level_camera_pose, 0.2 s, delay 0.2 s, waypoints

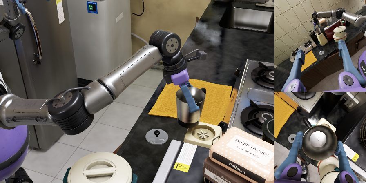R 156 649 902, 41 91 2, 3 0 -100, 95. L -404 497 1328, 72 19 -67, -69 17 -70, 100. Camera 1774, -1 57 82, 100 2 0
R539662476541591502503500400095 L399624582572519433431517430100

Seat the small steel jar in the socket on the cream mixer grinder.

R550667469541591502503501400085
